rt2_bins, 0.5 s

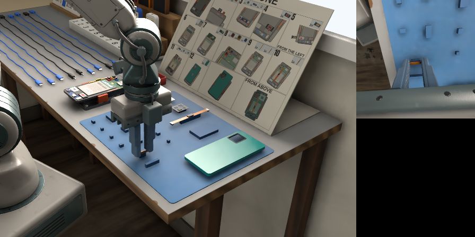R 235 -231 23, 0 0 -100, 95 -31 0, 20. Camera -329 -668 509, 73 46 -50, 55 -84 3

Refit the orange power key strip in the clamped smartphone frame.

0 128 128 128 128 128 128 221
